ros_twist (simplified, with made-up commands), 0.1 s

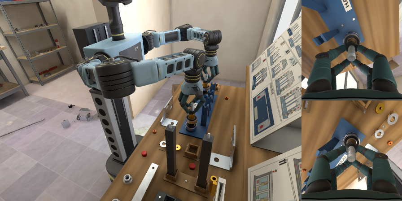R 447 -90 120, 0 0 -100, -81 -58 1, 21, tips 18 -19 130, 19 18 131, -19 6 126, -19 -6 126. L 465 212 122, 0 0 -100, -91 42 0, 22, tips 19 19 131, 19 -20 131, -19 -10 128, -19 8 128. Base. Camera 584 -653 543, -43 72 -55, 89 45 -10

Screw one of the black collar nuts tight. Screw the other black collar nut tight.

right_twist: {linear: {x: 0.000, y: 0.000, z: 0.000}, angular: {x: 0.02, y: -0.02, z: -0.03}}
right_gripper: {position: 0.006}
right_thumb: {thumb_x: 0.000, thumb_y: 0.000, thumb_z: 0.000}
right_index: {index_x: 0.000, index_y: 0.000, index_z: 0.000}
right_middle: {middle_x: 0.000, middle_y: 0.000, middle_z: 0.000}
right_ring: {ring_x: 0.000, ring_y: 0.000, ring_z: 0.000}
left_twist: {linear: {x: 0.000, y: 0.000, z: 0.000}, angular: {x: 0.00, y: 0.00, z: -0.03}}
left_gripper: {position: 0.007}
left_thumb: {thumb_x: 0.000, thumb_y: 0.000, thumb_z: 0.000}
left_index: {index_x: 0.000, index_y: 0.000, index_z: 0.000}
left_middle: {middle_x: 0.000, middle_y: 0.000, middle_z: 0.000}
left_ring: {ring_x: 0.000, ring_y: 0.000, ring_z: 0.000}
cmd_vel: {linear: {x: 0.000, y: 0.000}, angular: {z: 0.00}}
